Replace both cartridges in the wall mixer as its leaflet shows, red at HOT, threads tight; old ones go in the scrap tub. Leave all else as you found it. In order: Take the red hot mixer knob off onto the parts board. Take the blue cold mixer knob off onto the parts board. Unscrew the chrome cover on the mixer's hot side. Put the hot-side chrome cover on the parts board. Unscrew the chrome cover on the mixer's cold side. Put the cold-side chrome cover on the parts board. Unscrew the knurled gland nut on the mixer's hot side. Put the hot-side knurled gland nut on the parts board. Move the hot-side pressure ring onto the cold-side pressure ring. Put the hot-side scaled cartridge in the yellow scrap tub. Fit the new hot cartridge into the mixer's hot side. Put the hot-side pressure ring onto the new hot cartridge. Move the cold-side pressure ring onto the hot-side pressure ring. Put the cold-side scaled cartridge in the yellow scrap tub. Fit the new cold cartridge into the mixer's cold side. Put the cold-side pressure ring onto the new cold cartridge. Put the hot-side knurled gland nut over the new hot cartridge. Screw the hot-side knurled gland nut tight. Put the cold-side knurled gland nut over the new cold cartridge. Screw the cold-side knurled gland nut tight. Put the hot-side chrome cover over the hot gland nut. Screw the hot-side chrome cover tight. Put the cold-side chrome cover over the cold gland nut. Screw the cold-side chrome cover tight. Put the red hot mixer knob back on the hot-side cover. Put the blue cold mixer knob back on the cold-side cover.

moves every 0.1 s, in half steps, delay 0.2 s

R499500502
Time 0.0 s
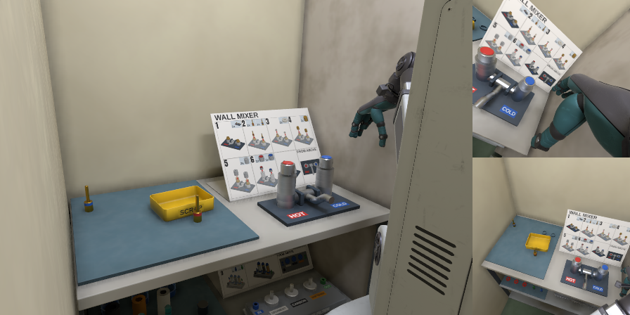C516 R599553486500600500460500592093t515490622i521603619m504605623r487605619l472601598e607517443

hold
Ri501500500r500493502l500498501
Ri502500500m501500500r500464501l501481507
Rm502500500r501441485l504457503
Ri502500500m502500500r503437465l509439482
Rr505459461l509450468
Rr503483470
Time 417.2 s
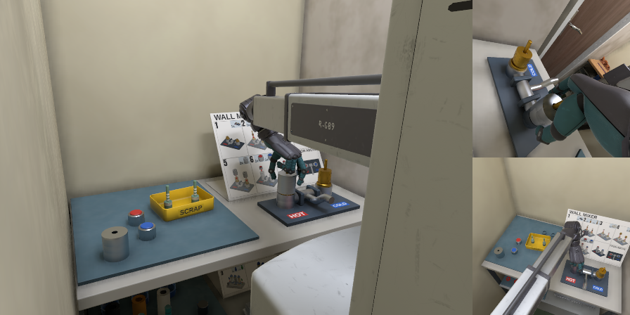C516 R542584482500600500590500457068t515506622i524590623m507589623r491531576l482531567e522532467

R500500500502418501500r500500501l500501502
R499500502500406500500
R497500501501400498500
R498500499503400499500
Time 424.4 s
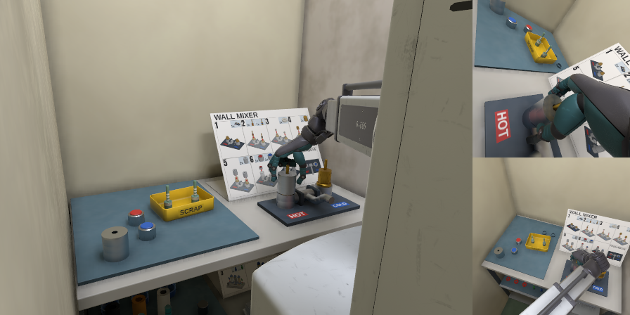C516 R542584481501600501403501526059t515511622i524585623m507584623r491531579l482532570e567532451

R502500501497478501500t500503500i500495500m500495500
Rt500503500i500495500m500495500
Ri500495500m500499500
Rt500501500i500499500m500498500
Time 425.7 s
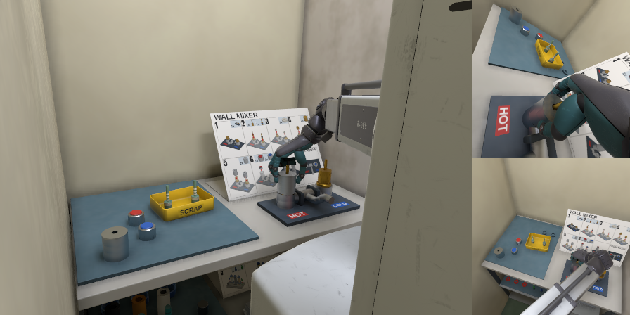C516 R542585481500600500403500523048t516515622i524578623m506578623r492530572l484530563e568532456

R499500502501598498500r500499496
R499500502501600498500r500499496l500501498
R499500502501600498500
R499502502501600498500r500500496
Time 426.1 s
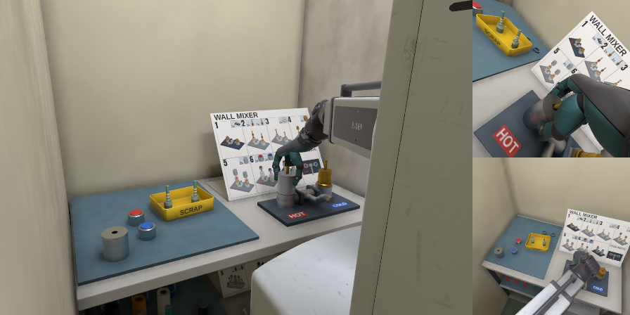C516 R541585482500600499438501579048t516515622i524578623m506579623r492528569l483530559e562532440

R499502502501600498500
R499500502501600498500
R499502502501600498500
R499502502499602497500
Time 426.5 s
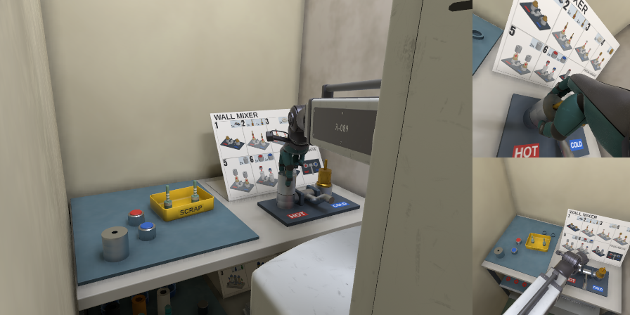C516 R541585482499600499515501599048t516515622i524578623m506579623r492528565l483531557e545531430

R501502503498602499500
R501502503498600499500
R502502501498600499500
R500502500497602498500
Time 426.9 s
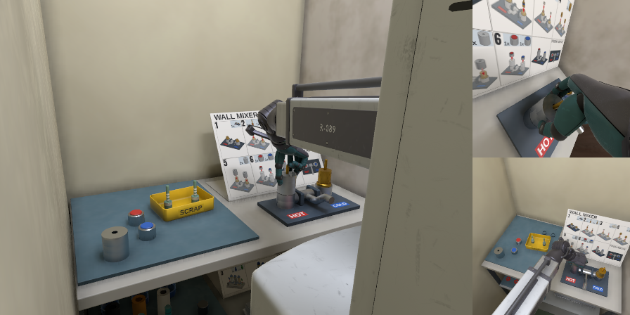C516 R542585482499600501577501564048t516515622i524578623m506579623r492528565l483531557e530532438

R500502500497602498500
R499502502496600500500t499514498r500501497l501500500
R499502502496594500500
R500502500496582500500t499512498i499492499m500491498r500500498
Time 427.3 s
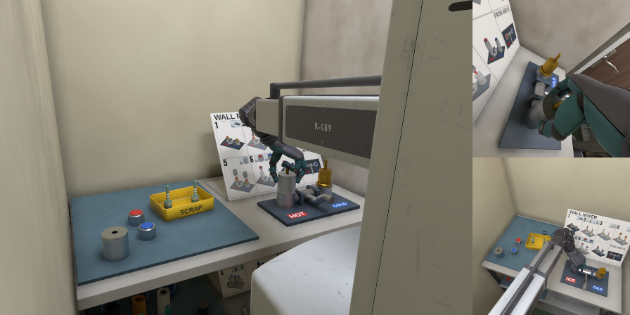C516 R542585482499600501600501496048t516515622i524578623m506579623r492528565l483531557e521532455

R500502500497562501500t500505499i500497500m500496499r499500500l500500501
R497502501497542501500t501500500i500501500m500501500r500500501
R497500501t501500500r500500501
R497500501497502501500t501499500i500501500m500501500
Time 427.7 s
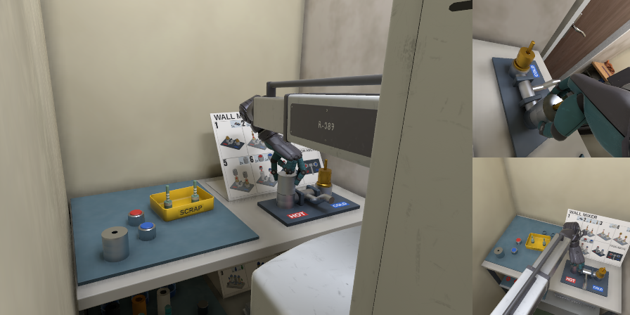C516 R542585482500600501587500451049t515514622i524579623m506579623r492529565l483531557e522532468

R500502500497488501500t501499500i500501500
R499502502500478500500t500497500i500502500m500502500
R499500502500458500500t500493500i499507500m500506500r500500502l500500502
R499500502500438500500t499491500i499509500m500509500r500500503l500500506
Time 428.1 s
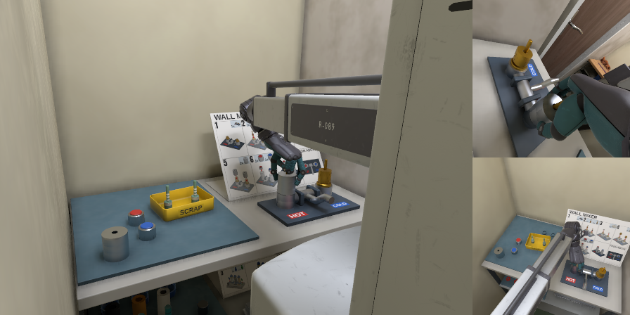C516 R542585482500600500589500454052t516513622i524580623m506581623r492529566l483531557e522532468

R498500499500418500500t499495500i500507500r499502506l500500505
R498500499500406500500i500503500m500503500r499502506l499501509
R498498499502400501500r499502505l499501506
R500500500503400499500l500501504
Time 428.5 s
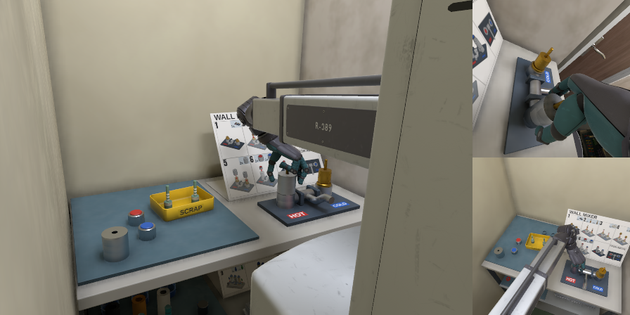C516 R542585482500600499599500510069t515506622i524589623m506590623r492530572l483531563e522532453

R500500500503400499500r500501503l500501502
R498500499502400501500l500501502
R498498499502398501500r500500502l500501502
R500498500502398501500r500500502l500501503
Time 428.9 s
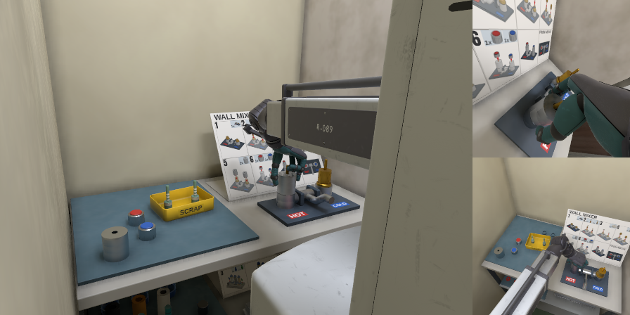C516 R541585482500600499568501573068t515506622i524589623m506589623r491531576l482532567e532532436

R503500499502400501500
R503500499503400502500
R502498501502400504500
R503498502501400503500
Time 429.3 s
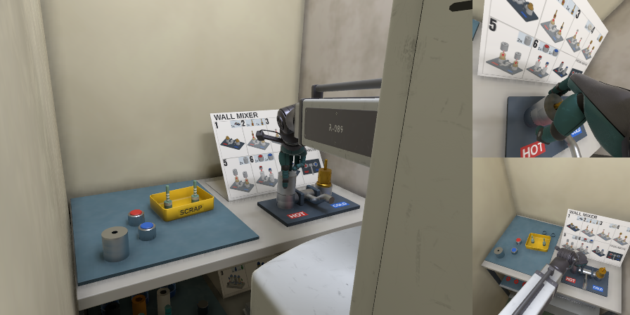C516 R541585481501600499501501600068t515506622i524589623m506589623r491531578l482533570e547532430

R503498502501400503500
R502500501501400503500t500501500i500501500m500499500
R501500503501400503500t500505500i500497500m500496500
R502498504501400503500m500495500
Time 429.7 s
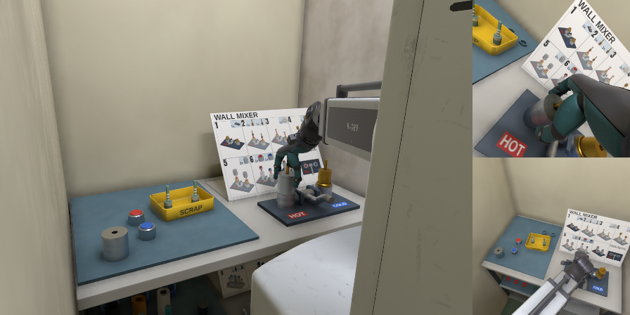C516 R541585481501600500442501581068t515506622i524589623m506589623r491531578l482533570e558532435

R502498504499406502500i500496500m500495500
R502500501499416502500t500502500i500495500m500495500
R502500501497436501500t500502500i500495500m500495500
R502500501497458501500i500495500m500495500
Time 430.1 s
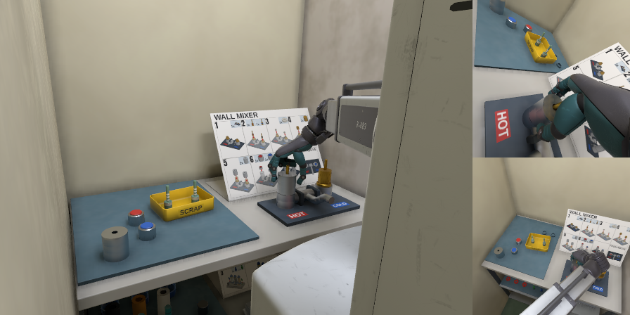C516 R542585481501600501402500519058t515511622i524585623m506583623r491531578l482533570e567532454

R501500503497480501500t500502500i500495500m500495500
R499500502497498501500t500503500i500495500m500499500
R500500500499512502500t500504500i500495500
R500500500500522500500t500501500i500499500m500498500
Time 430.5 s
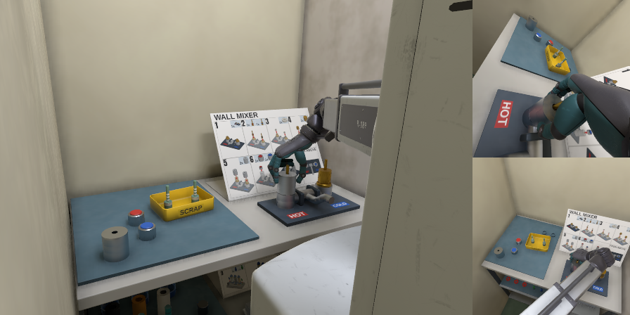C516 R542585481500600500400500501051t515513622i524579623m506580623r491531578l482533570e568532460

R499500502500542500500t501506499i500497500m500495499r500500498l501499500
R499500502500564500500t502512498i499494500m500491498r500499496l501499497
R500500500500582500500t502516497i499492499m500491497l502499496
R499500502500594500500m500491498r500499496
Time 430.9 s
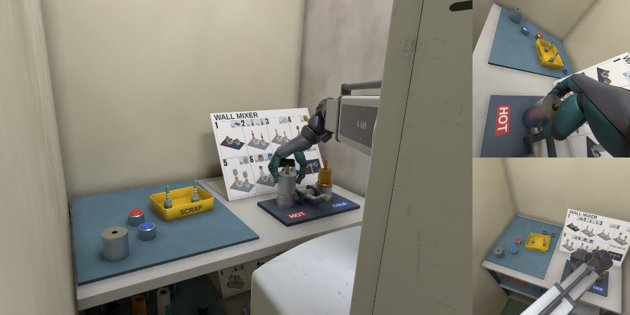C516 R542585481500600500403500523050t515513622i524578623m506579623r491531578l482532570e568532456

R499500502500600500500t502515497i499491499m500490498r500499496l502500496
R499500502500600500500r500499496l501499496
R497500501501600498500r500499496
R497500501501600498500r500499496l501499496
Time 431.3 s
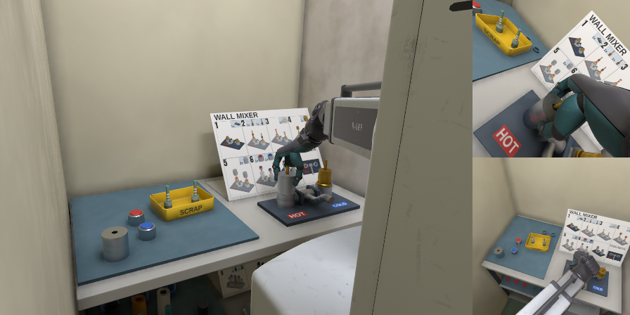C516 R542585482500600499446501584048t515515622i524578623m506579623r492530573l483531564e560532436

R497500501501600498500
R497500501501600498500m500489498r500499496l501500497
R499500502501600498500t502514498r500499496l500500498
R498500503499600497500
